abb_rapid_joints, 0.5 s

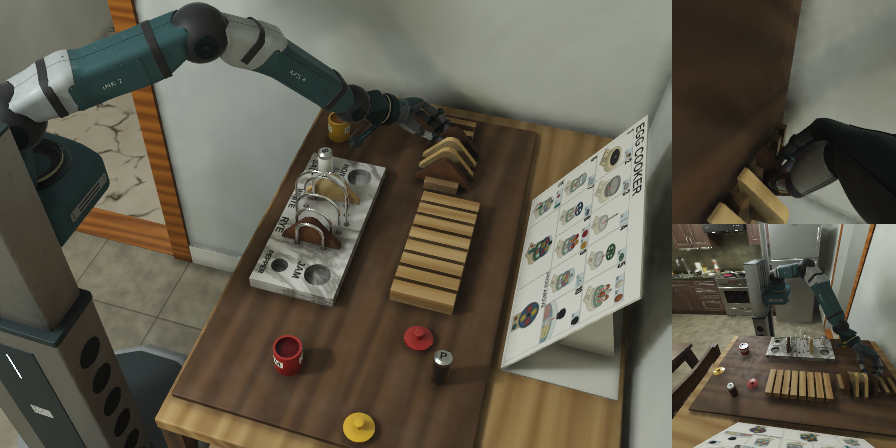R joints 50 70 66 -20 -70, 557 -637 52, -3 -85 -53, 100 -3 -1, 12, tips 15 34 125, 22 60 125, 4 61 125. Torso joints 715. Base. Camera -651 -806 1066, 64 22 -73, 32 -95 0
MoveAbsJ [50.2,69.5,65.7,-20.0,-70.0], vmax, fine, tool0;
g_MoveTo 11.6;
Set_thumb [15.1,33.8,124.9];
Set_index [21.5,60.3,125.4];
Set_middle [3.7,60.5,125.3];
Set_torso [714.7];
Set_base [0.0,0.0,0.0];

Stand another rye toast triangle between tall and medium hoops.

MoveAbsJ [50.2,69.9,65.1,-19.6,-70.5], vmax, fine, tool0;
g_MoveTo 0.0;
Set_thumb [15.7,41.5,122.9];
Set_index [21.4,55.5,124.7];
Set_middle [4.3,56.9,124.5];
Set_base [-0.1,0.0,0.0];
